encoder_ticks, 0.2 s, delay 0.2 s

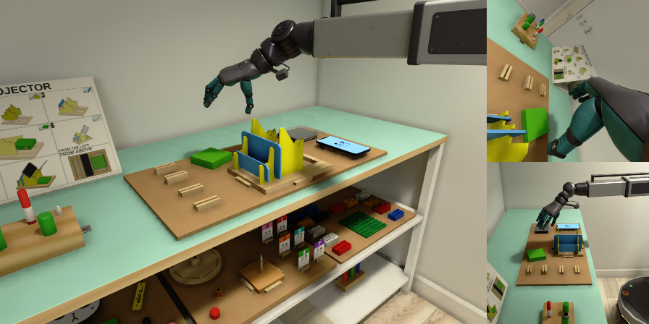R joints 19 88 186 41 -50 -79, 828 -161 951, 37 -12 -92, 75 62 22, 93, tips 15 -10 122, 21 103 119, 4 105 123, -13 105 120, -28 101 99. Torso joints 642. Base. Camera 351 541 1147, 48 -78 -39, -86 -51 -3
2264,3046,186,2514,1478,1149,93,15,-10,122,21,103,119,4,105,123,-13,105,120,-28,101,99,642,0,0,2048

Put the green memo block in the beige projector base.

2246,3026,215,2442,1566,1382,93,15,-10,122,21,103,119,4,105,123,-13,105,120,-28,101,99,642,0,0,2048
